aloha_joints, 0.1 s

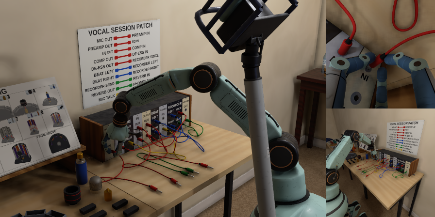R joints -26 33 74 -17 48 -65, 594 252 53, 30 -1 -95, -17 98 -6, 19, tips 0 -19 146, 12 9 145, -15 12 145. Torso joints 131. Base. Camera -597 1187 782, 65 -68 -33, -72 -69 0
[-0.454, 0.578, 1.293, -0.303, 0.830, -1.138, 0.14, 0.000, -0.019, 0.146, 0.012, 0.009, 0.145, -0.015, 0.012, 0.145, 0.131, 0.000, 0.000, 0.000]

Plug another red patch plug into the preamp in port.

[-0.468, 0.534, 1.408, -0.419, 0.694, -1.089, 0.11, 0.000, -0.018, 0.145, 0.012, 0.008, 0.145, -0.008, 0.011, 0.143, 0.131, 0.000, 0.000, 0.000]
